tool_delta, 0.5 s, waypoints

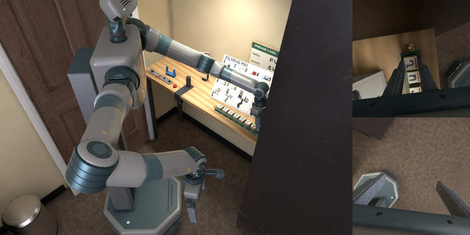R 43 965 520, 8 100 -2, -27 0 -96, 128. L 446 1199 1122, 12 98 -12, -71 0 -70, 31. Base. Camera 1249, -3 70 71, 100 4 0

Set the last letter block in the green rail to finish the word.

R500500500 L500501508500500500490 B500500500
